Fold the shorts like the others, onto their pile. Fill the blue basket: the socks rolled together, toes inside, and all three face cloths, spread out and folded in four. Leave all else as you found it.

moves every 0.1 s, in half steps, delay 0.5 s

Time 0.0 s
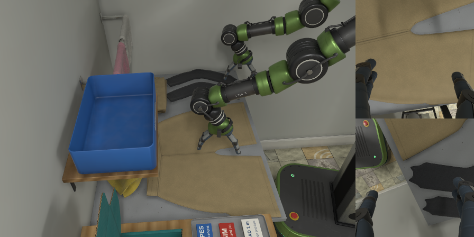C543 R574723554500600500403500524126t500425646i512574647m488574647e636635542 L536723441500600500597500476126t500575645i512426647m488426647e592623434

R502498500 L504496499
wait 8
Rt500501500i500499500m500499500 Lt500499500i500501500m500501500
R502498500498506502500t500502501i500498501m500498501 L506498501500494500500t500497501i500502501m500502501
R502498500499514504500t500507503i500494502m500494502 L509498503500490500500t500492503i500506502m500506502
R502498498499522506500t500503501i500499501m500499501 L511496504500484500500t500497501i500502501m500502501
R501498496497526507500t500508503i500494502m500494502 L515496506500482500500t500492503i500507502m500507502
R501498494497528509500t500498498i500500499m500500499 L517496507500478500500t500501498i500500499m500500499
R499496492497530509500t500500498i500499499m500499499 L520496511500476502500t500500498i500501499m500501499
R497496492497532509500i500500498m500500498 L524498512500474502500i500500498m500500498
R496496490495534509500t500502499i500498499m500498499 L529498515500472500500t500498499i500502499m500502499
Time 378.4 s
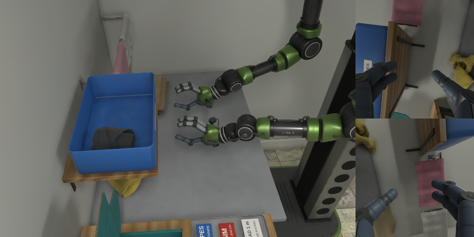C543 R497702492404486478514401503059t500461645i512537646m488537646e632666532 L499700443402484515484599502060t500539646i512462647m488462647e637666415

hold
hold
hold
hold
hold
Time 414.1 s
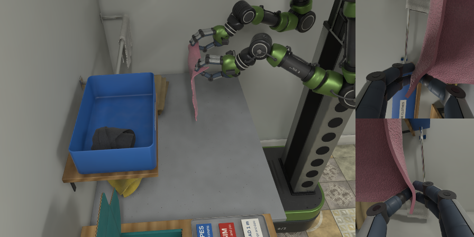C543 R516662533404517478483401500000t500490646i512505647m488506647e640661581 L518662485402517514517598501000t500507641i512492644m488492644e646661448

hold
hold
hold
hold
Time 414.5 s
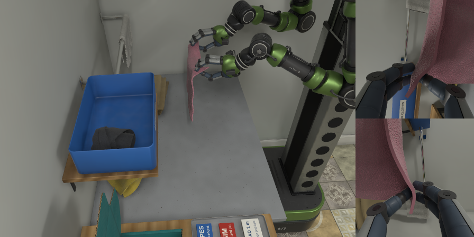C543 R516662533404517478483401500000t500490646i512505647m488506647e640661581 L518662484402517514517598501000t500507641i512492644m488492644e646661448

hold
hold
hold
hold
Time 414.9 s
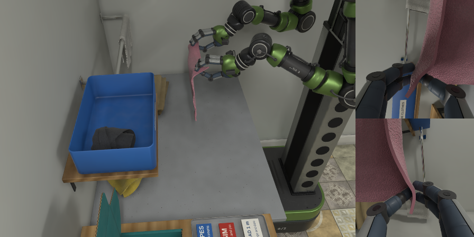C543 R516662533404517478483401500000t500490646i512505647m488506647e640661581 L518662484402517514517598501000t500507641i512492644m488492644e646661448

hold
hold
hold
hold
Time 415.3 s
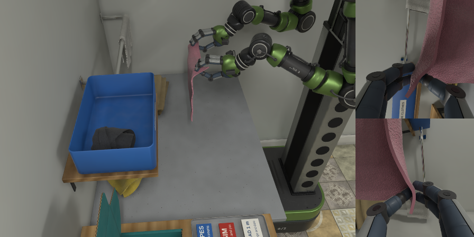C543 R516662533404517478483401500000t500490646i512505647m488506647e640661581 L518662484402517514517598501000t500507641i512492644m488492644e646661448

hold
hold
hold
hold
